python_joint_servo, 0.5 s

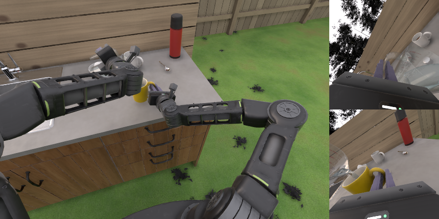R joints 58 58 71 129 14 -60 116, 657 -156 91, 97 5 -25, -2 -96 -28, 11. L joints -15 32 28 100 60 -72 37, 680 32 293, 95 28 -14, -5 -32 -95, 9. Torso joints 535. Camera 49 -24 631, 63 -20 -75, -30 -96 0
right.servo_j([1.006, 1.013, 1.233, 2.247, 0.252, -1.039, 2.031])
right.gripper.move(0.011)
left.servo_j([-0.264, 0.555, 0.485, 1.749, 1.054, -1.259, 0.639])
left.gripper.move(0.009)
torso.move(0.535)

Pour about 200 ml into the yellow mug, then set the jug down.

right.servo_j([1.010, 1.015, 1.238, 2.248, 0.250, -1.037, 2.037])
right.gripper.move(0.000)
left.servo_j([-0.275, 0.527, 0.443, 1.765, 1.081, -1.210, 0.695])
left.gripper.move(0.000)
